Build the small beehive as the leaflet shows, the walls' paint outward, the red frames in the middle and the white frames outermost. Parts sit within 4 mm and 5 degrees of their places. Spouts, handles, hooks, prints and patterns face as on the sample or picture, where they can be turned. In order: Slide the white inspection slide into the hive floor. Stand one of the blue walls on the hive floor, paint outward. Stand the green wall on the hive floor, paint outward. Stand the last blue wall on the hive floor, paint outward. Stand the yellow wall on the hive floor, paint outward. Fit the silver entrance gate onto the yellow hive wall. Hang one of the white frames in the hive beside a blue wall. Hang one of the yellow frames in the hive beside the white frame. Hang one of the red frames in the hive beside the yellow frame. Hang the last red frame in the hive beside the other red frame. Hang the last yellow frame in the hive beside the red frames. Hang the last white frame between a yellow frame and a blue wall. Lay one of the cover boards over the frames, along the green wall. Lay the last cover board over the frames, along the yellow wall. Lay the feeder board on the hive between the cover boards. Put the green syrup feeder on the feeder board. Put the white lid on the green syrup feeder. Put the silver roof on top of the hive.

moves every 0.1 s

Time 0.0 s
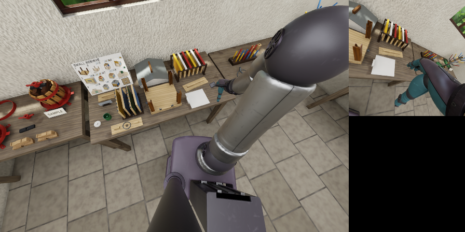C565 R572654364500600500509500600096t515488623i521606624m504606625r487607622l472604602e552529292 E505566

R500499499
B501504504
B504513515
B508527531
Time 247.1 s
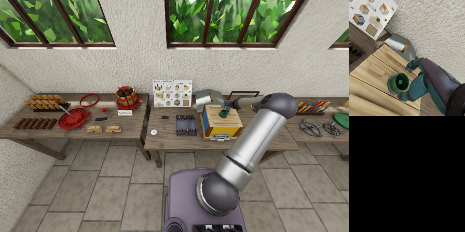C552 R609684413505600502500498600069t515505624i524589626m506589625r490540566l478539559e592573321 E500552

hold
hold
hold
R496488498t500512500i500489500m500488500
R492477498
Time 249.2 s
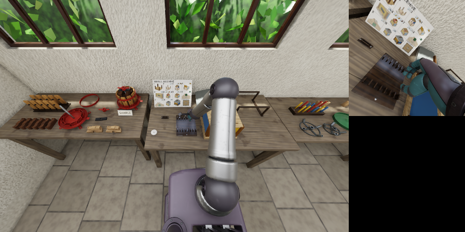C552 R533702404503600501500499600025t515527625i524567626m506567626r490540566l478539559e550570339 E500552

R430529491e445523514
R430529490
R430529490
R431528491500500501500
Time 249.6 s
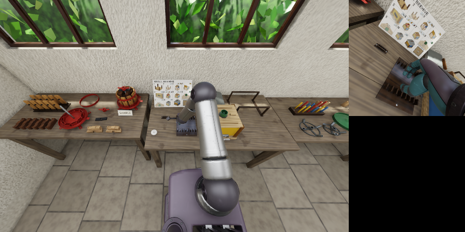C552 R511712401503600501500499600025t515527625i524567626m506567626r490540566l478539559e532578343 E500552

R430528491
R430528491
R430527490
R430527490500500501500
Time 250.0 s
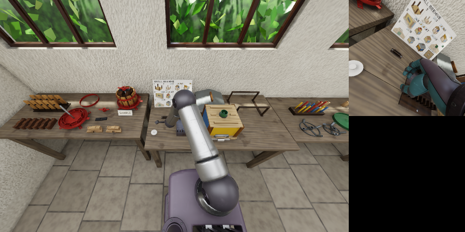C552 R489721399502600500500500600025t515527625i524567626m506567626r490540566l478539559e514587342 E500552

R430526490e448534487
R430526490
R430526490500499501500
R432525490
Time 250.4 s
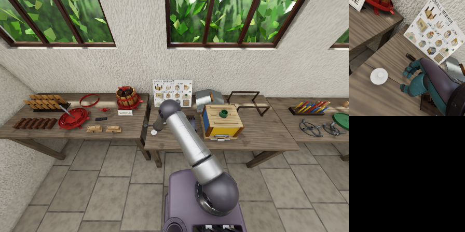C552 R468729396501600500500500600025t515527625i524567626m506567626r490540566l478539559e498597338 E500552

R441522491
R454517493499500501500
R472510495
hold
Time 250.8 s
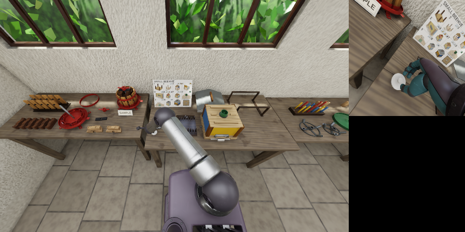C552 R453734394501600499500501600025t515527625i524567626m506567626r490540566l478539559e492607335 E500552

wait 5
R502499500
hold
hold
R504506501501500500500
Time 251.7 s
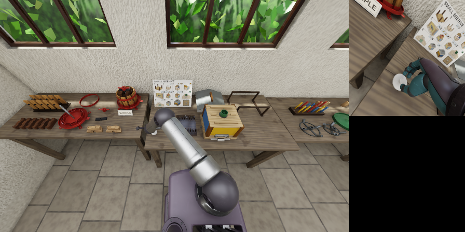C552 R453735394500600499500501600025t515527625i524567626m506567626r490540566l478539559e492608335 E500552

R505513502
R505520502
R503520501
R502515499
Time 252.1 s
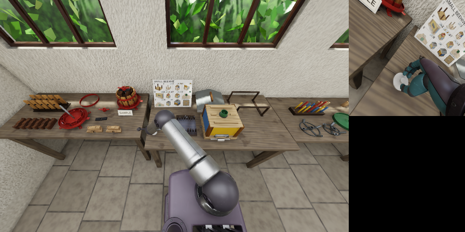C552 R454740395500600500500500600025t515527625i524567626m506567626r490540566l478539559e492613335 E500552

R501508499501500500500
hold
hold
hold
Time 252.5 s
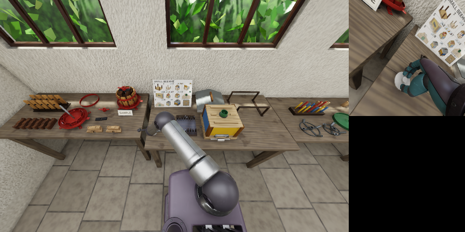C552 R454742395500600500500500600025t515527625i524567626m506567626r490540566l478539559e491615335 E500552

hold
Rt500506500i500494500m500494500
R501499499500501500500
Ri500493500m500494500
Rt500505500i500495500m500494500
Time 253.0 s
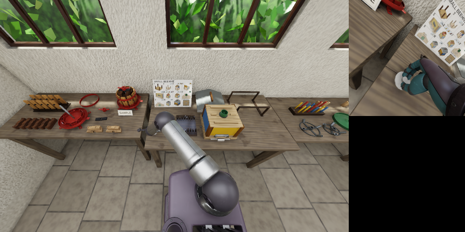C552 R454742395501600500500500600014t515532625i524561626m506560626r490540566l478539559e491615335 E500552

Rt500505500i500499500m500494500
Rt500500499m500494499
Rt500504499i499495499m500498499
Rt500508497i499492498m500497498r500500498l501500499
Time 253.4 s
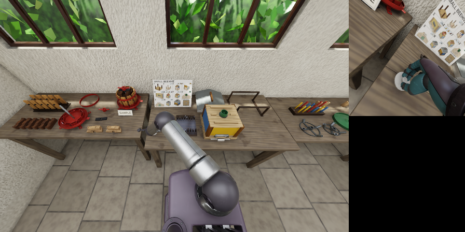C552 R454742395501600500500500600011t515532625i524559626m506557626r490540566l478539559e491615335 E500552

R501497499t500512497m500497498r500500497l501500497
R502492499m500496498
R504483499t501511497r500500497
R509473500r500500497l501500498
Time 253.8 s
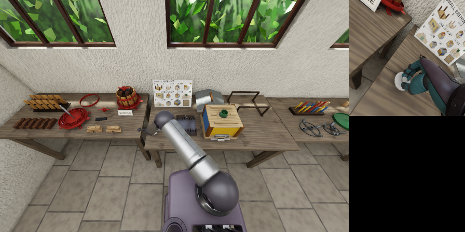C552 R454739395500600500500500600010t515533624i524559626m506557626r490540562l479539556e492614335 E500552

R522463502500503501500l501501498
R536458503500505500500r500500497l500501498
R551459505500507500500l500500498
R561463505500508500500r500501497l500500498e521456504
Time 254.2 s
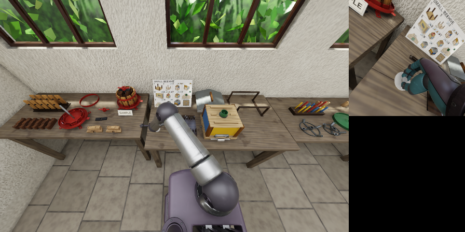C552 R465727396500600501505499600010t515533624i524559626m506557626r490540559l479540554e495600336 E500552

R567468506500510500500
R570470506500510500500
R571471506500510500500t502510497r499501498l500501499
R572471506500510500500
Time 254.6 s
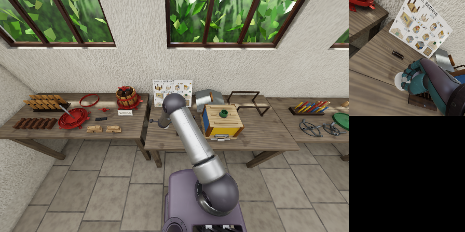C552 R486718399500600501516499599010t515533624i524559626m506557626r490541557l479541552e503588338 E500552

R571471506500510500500
R571471506500510500500r500502499l500501499
R571471506500510500500
R571471506500511500500
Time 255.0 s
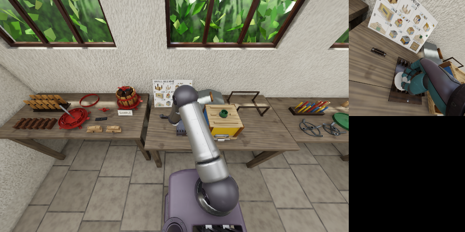C552 R507709401500600501526499596010t515533624i524559626m506557625r490543556l478542551e514579339 E500552

R570472506500510500500
R571472506500511500500
R570472506499510500500
R571471506499510500500
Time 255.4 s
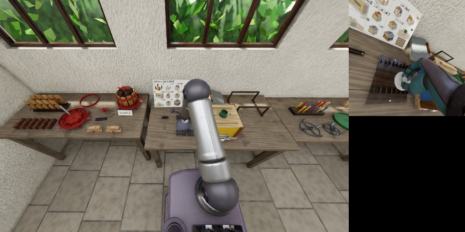C552 R529701403500600500537500593010t515533624i524559626m506557625r490543556l478542551e524571337 E500552

R570471506500510500500
R571471506500510500500e521484493
R571471506500510499500
R571471506500510500500e517488494
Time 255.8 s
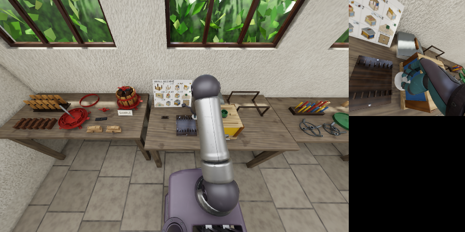C552 R550692406500600500547500588010t515533624i524559626m506557625r490543556l478542551e530565335 E500552

R570471506500510500500e530488494
R570471506500510500500e551486493
R571472506500510500500e564488491
R571474505500510500500e569490488
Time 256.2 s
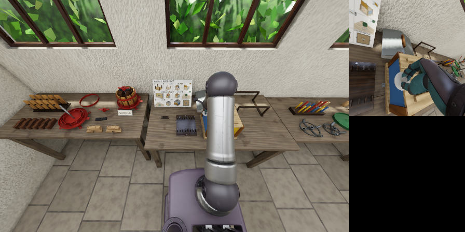C552 R572683408500600500556500583010t515533624i524559626m506557625r490543556l478542551e542561333 E500552

R572478506500510500500e567496488
R573482506500510500500
R573487506500511500500
R571492506500510500500
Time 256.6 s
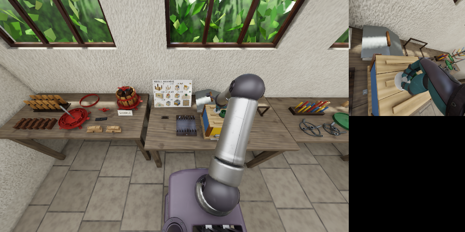C552 R594678411500600500565500576010t515533624i524559626m506557625r490543556l478542551e562561329 E500552

R561496505500509500500
R549498503500507500500
R531498502
hold
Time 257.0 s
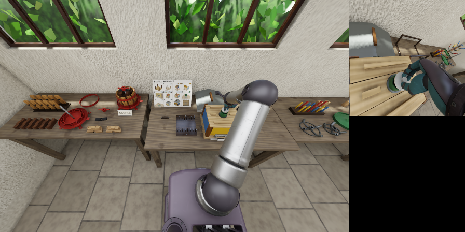C552 R609678412500600500571500571010t515533624i524559626m506557625r490543556l478542551e575566327 E500552

hold
Rt503510497i498493497
hold
hold
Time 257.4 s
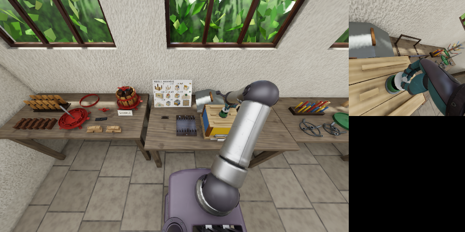C552 R610678412500600500571500571010t516533624i524559626m506557625r490543556l478542551e575566327 E500552

hold
R499500498t501511497
R498500498
Ri499492498
Rt501512497
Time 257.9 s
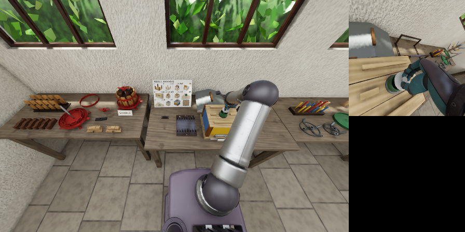C552 R609678412500600500571500571010t516533624i524559626m506557625r490543556l478542551e575566328 E500552

R499499499
hold
Rt501512496m500496498
Ri498491497
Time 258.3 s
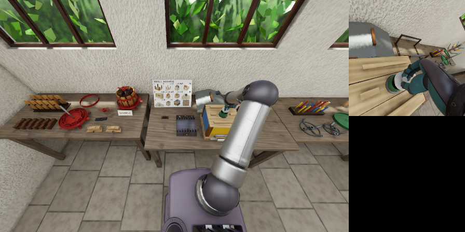C552 R609678412500600500571500571009t516534625i525559626m506557625r490543556l478542551e575566328 E500552

R500500499t501513496
R500505499
R500511499e494507508
R500515499501500500500e493509510
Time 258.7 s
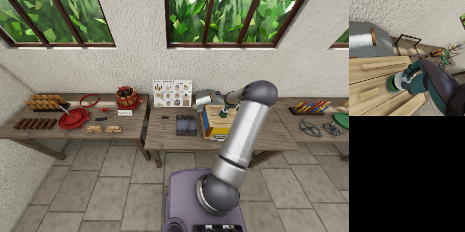C552 R609679412500600500571500571009t516534624i525559626m506557625r490543556l478542551e575566328 E500552

R500516499
R500513499
R500511498
R500507498
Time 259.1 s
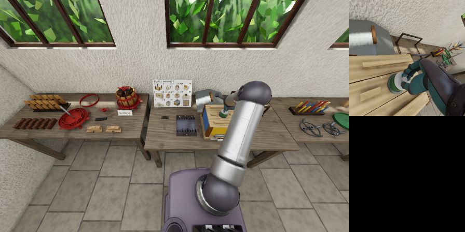C552 R609684412500600501571500571009t516534624i525559626m506557625r490543556l478542551e573569331 E500552

hold
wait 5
Rt501510497i498493498m500497499
Rt500504499i499497499m500499499
Rt500499500i500501500m500501500
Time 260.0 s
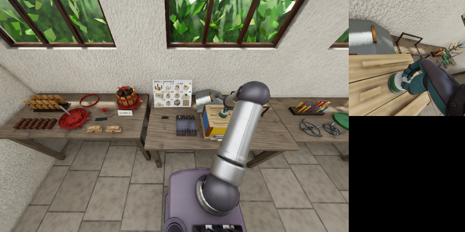C552 R609685412500600501571499571011t516533625i525560626m506557625r490543556l478542551e572569332 E500552

R500499499t500497500i500503500m500503500
R500490499t500495500i500505500m500505500
R500480499t500492500i500509500m500510500r500499502l500500502
R500472499t500495500i499507499m500508500r500498506l501498505
R500471498t499498500i499503499m500505500r500498504l500498503
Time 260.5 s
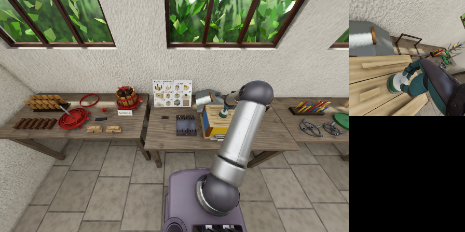C552 R609681412500600501571499571026t516526625i524567626m506566625r490542558l478541553e574567329 E500552

R500478499m500501500r500499506l501498505
R499487499i500499500r500499505l500499504
Rl501499504
Rr500500502
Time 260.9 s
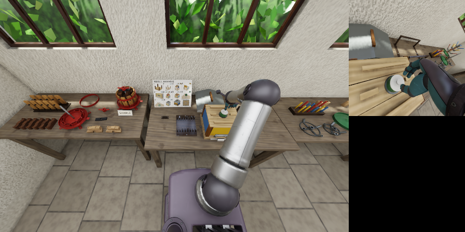C552 R609675412500600501571499571026t515526625i524567625m506567625r490540565l478539558e575564326 E500552

Rr500500501
Rr500500501
B501500500
B507502500
B518504500
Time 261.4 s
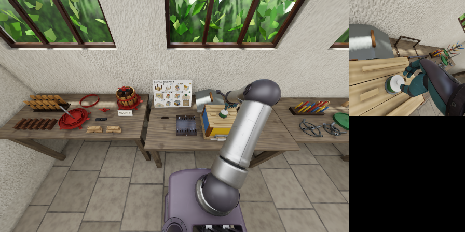C552 R609675412500600501571499571026t515526625i524567625m506567625r490540566l479539559e575564327 E500552

B531507500
B543510500
B552513500
B558514501
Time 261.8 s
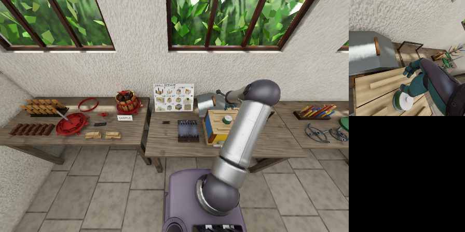C552 R609675412500600501571500571026t515526625i524567625m506567625r490540566l479539559e575564324 E500552

B560514501
B559513500
B555513500
B547511500
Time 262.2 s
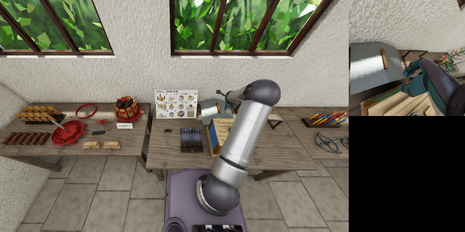C552 R609675412500600500571500571026t515526625i524567625m506567625r490540566l479539559e575564323 E500552

B537509500
B525506500
B512503500
hold
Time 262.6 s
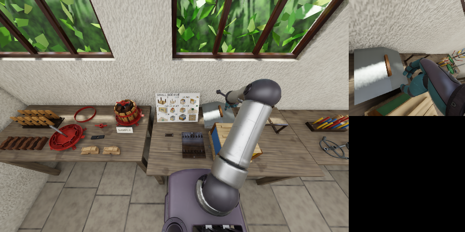C552 R610675411500600500571500571026t515526625i524567625m506567625r490540566l479539559e575563325 E500552

hold
hold
hold
hold
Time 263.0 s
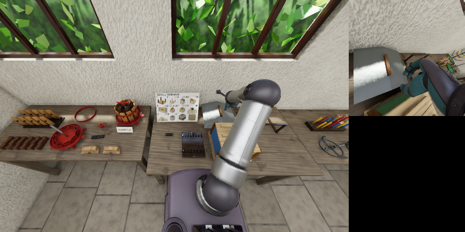C552 R609675412500600501571500571026t515526625i524567625m506567625r490540566l479539559e575564326 E500552

hold
hold
hold
R501504503502504500500
R502510508505508500500
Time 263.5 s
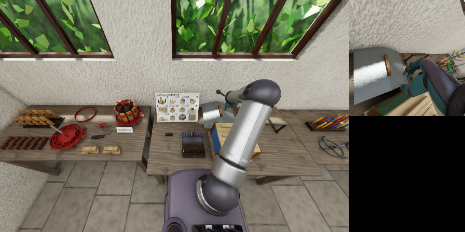C552 R610675412500600501571499570026t515526625i524567625m506567625r490540566l479539559e575564327 E500552

R504518515508513500500
R505524520511517501500
R506528523513520501500
R506529524514521502500
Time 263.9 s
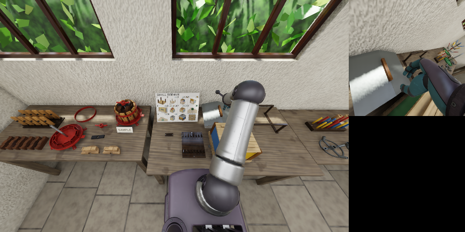C552 R611682418500599510582494558026t515526625i524567625m506567625r490540566l479539559e568571334 E500552

R506529524514521502500
R506529524514521503500
R506530524514521504500e483546523
R507530525515521505500
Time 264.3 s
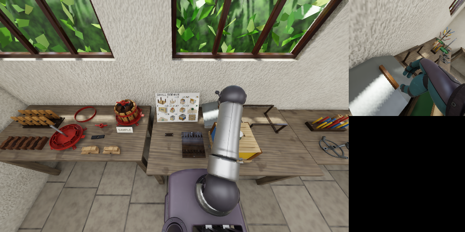C552 R613691426501597525593490536026t515526625i524567625m506567625r490540566l479539559e562583342 E500552

R507530525515521506500
R506530525515520507500
R506530524514520507500
R506530523513519508500
